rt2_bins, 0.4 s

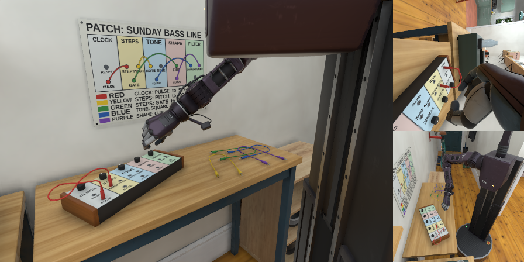R 328 -252 157, 59 -26 -77, 41 91 0, 11, tips 14 23 91, 14 56 91, 5 36 62, -8 33 55, -18 33 50. Base. Camera 88 317 378, 17 -94 -28, -98 -18 -2

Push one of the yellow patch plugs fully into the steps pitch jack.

0 127 127 128 128 129 128 222 128 128 128 128 128 128 128 128 128 128 128 128 128 128 128 81 89 145
